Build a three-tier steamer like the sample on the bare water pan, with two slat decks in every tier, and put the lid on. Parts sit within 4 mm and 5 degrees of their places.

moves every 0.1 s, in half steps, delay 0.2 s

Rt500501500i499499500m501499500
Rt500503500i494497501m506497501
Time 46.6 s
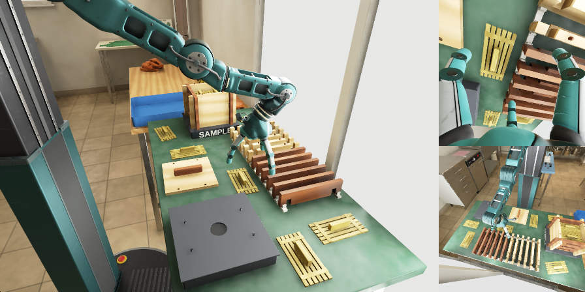C529 R526617435500600500600500504148t500416653i573542653m427542653e483535429

Rt500522506i482489505m518489505
Rt500527507i482489505m518489505
Rt500527505i482489503m518489503
Rt500522502i481489502m519489502
Rt500515500i481489500m519489500
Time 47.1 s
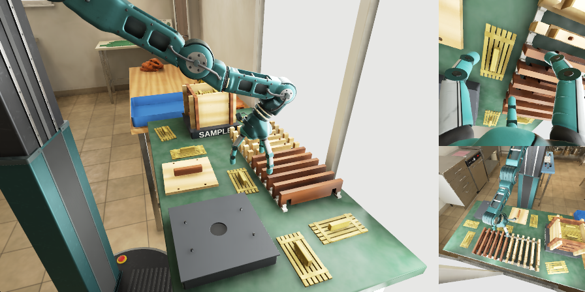C529 R526617435500600500600500504118t500434658i559534656m441534656e483535429

Rt500512499i482489499m518489499
Rt500509498i482490498m518490498
Rt500510496i482490496m518490496
Rt500510496i483490496m517490496
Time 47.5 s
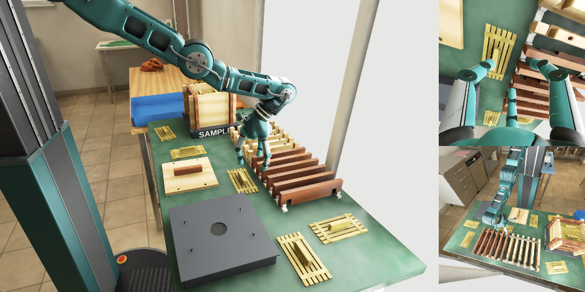C529 R526617435500600500600500504069t500457659i537521658m463521658e483535429

Rt500510495
hold
Ri498499499m502499499
R508494484500486498500
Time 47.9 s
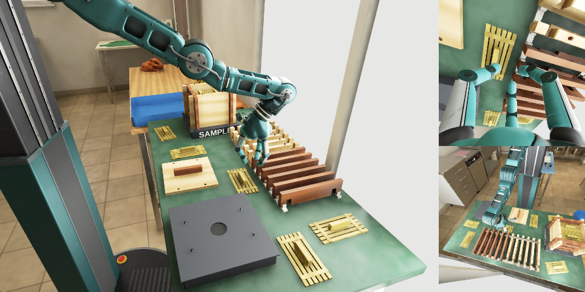C529 R526617435500600500600500504031t500469654i518510654m482510654e483535429

R520482455500462498500
R526478424502438499500
R521480400500420502500
R510482389499412506500
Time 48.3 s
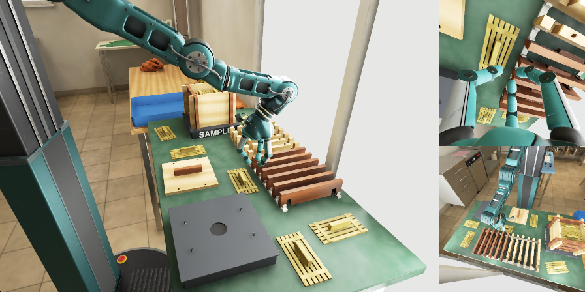C529 R528616431501600500598499517025t500473652i516509653m484509653e484534428

R500480386500410508500
R491480399499420504500
R481480421497438495500
R479484445498456491500
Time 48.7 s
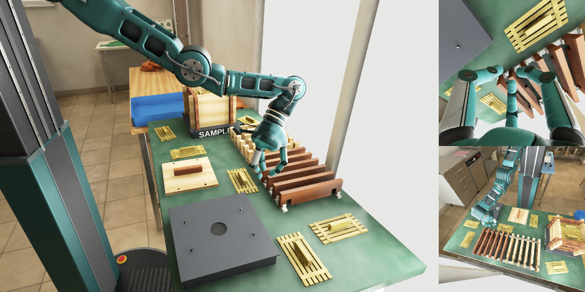C529 R531611408497600502569501572025t500473652i516509653m484509653e481539420

R488492472497478495500
hold
hold
hold
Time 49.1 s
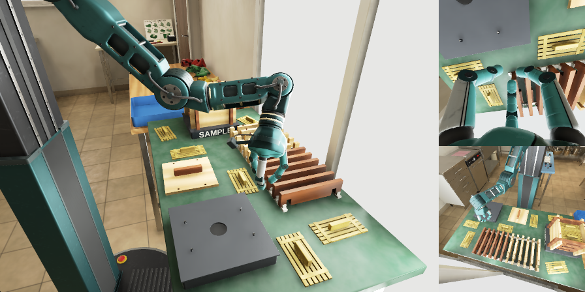C529 R528608395500600500541500591025t500473652i516509653m484509653e470550416

hold
hold
R498498500
hold
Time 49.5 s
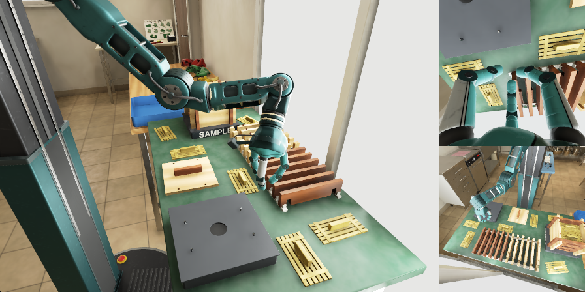C529 R528608395500600500541501591025t500473652i516509653m484509653e470550416

B500500502
B500500511
B500500526
R499500504 B500500541
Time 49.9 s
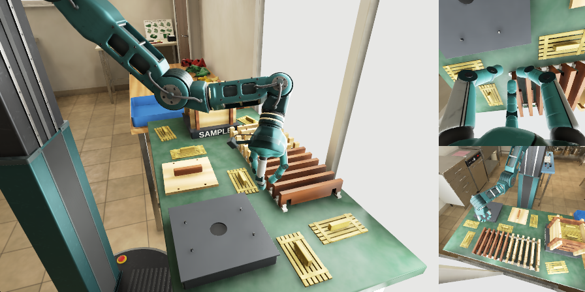C529 R528608395500600500541500591025t500473652i516509653m484509653e469550417

B500500553
B500500563
R501500502 B500500569
B500500572
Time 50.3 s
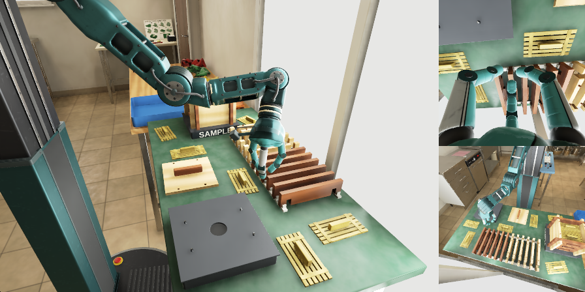C529 R530608411500600500531500595025t500473652i516509653m484509653e469551425

B500500571
B500500568
B500500561
B500500550
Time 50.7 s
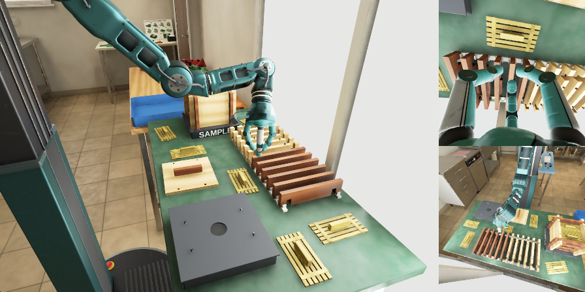C529 R529608440500600499510501600025t500473652i516509653m484509653e467550442

B500500537
B500500523
R501500496 B502500511
R501500494502500500500 B510500511
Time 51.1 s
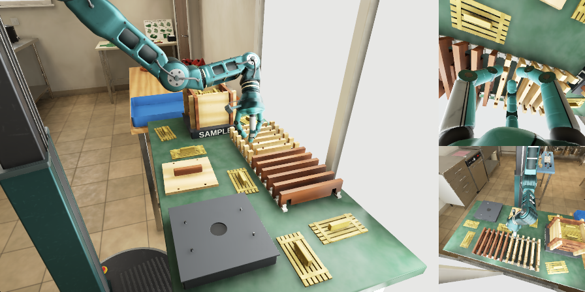C529 R524608462500600499494501600025t500473652i516509653m484509653e462550453

B525500523
R503504505 B540501538
B549502547
B550502548
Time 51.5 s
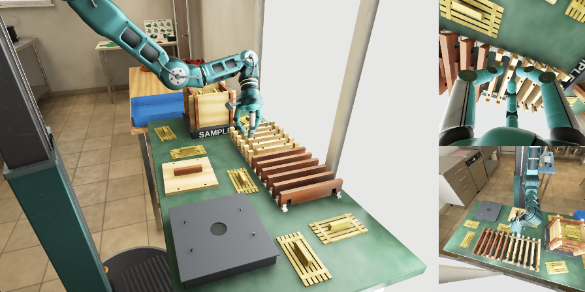C529 R525607469500600501489499599025t500473652i516509653m484509653e465551458

R502502507 B545502542
B533501531
B517500516
R493492488
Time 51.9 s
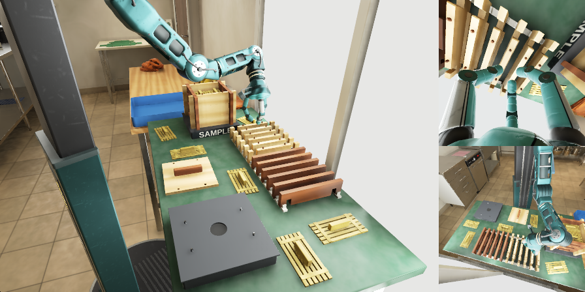C529 R536609501499600500476500597025t500473652i516509653m484509653e476550480

hold
hold
hold
R503504505
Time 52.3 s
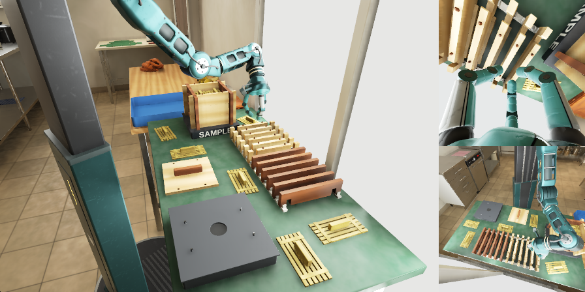C529 R536608506500600500473500596025t500473652i516509653m484509653e478550485

hold
hold
hold
hold
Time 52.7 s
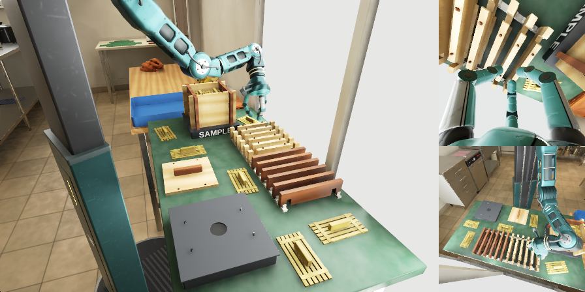C529 R536608506500600500473500596025t500473652i516509653m484509653e478551485

hold
hold
hold
hold
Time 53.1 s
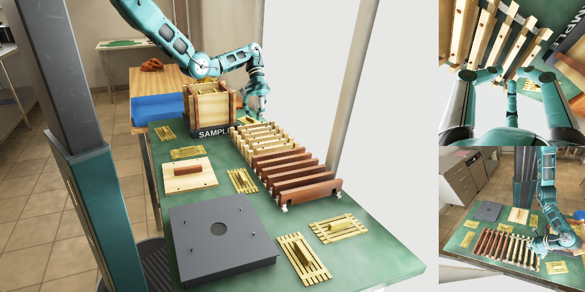C529 R536608506500600500473500596025t500473652i516509653m484509653e478551485

R500520498500498500500
R502542500
R502552500500498502500
R502550500
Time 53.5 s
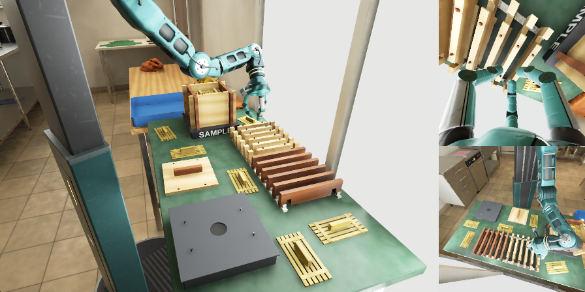C529 R536610506500600500472500596025t500473652i516509653m484509653e478550485

R502542500
R500530500
R498520500
R500512500
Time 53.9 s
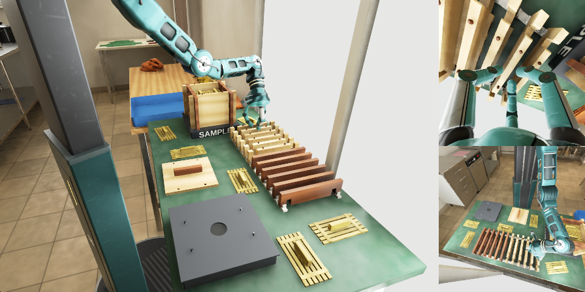C529 R536620506499600500472500596025t500473652i516509653m484509653e480548486

R500506502
hold
R500500500
hold
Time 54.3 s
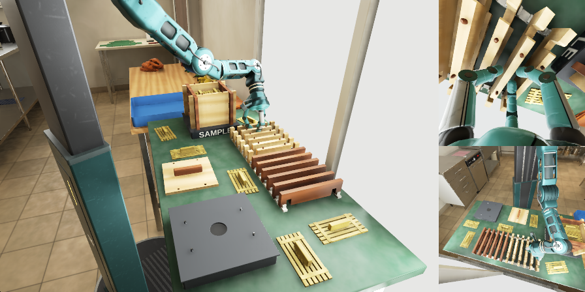C529 R536624506499600500472500596025t500473652i516509653m484509653e480548486

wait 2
Rt500512501i486492493m514492493
Rt500521493i484491491m516491491
Rt500528484i485491491m515491491
Rt500529482i485492489m515492489
